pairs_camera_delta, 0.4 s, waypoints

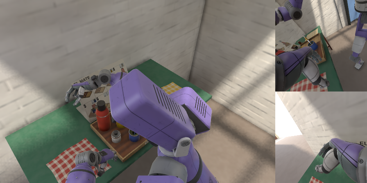R -352 54 1141, -43 89 -11, -85 -36 39, 35, tips 15 22 125, 23 72 125, 7 72 125, -10 41 66. L -149 386 1115, 1 73 69, -60 55 -58, 72, tips 15 -3 124, 21 -90 126, 4 -90 125, -12 -91 122. Base. Camera 1154, 0 -73 -68

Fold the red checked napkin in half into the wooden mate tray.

R: position x=+1 y=-1 z=+0 rotation rx=-0.1 ry=-0.1 rz=+0.2 grip=+1 thumb thumb_x=+0 thumb_y=+0 thumb_z=+0 index index_x=+0 index_y=+0 index_z=+0 middle middle_x=+0 middle_y=+0 middle_z=+1 ring ring_x=+0 ring_y=+0 ring_z=+0 | L: position x=+1 y=-2 z=+0 rotation rx=+0.2 ry=-0.3 rz=+0.0 grip=+1 thumb thumb_x=+0 thumb_y=+0 thumb_z=+0 index index_x=+0 index_y=+0 index_z=+0 middle middle_x=+0 middle_y=+0 middle_z=+0 ring ring_x=+0 ring_y=+0 ring_z=+0 | base forward=+45 left=+38 turn_left=+0.4
